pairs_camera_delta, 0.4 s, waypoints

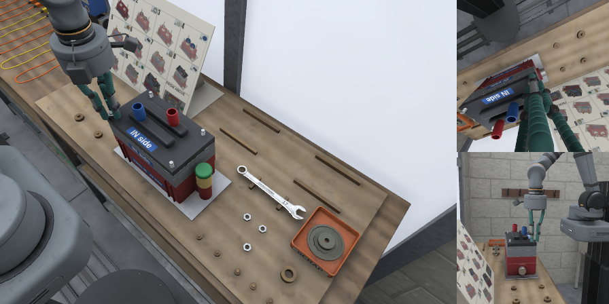R -277 -95 702, -2 58 81, -92 -32 22, 16. Base. Camera 1560, 2 -59 -81

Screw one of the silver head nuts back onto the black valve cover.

position x=+0 y=-1 z=-2 rotation rx=+0.9 ry=-24.3 rz=-33.5 grip=+11 | base forward=+0 left=+0 turn_left=+0.0
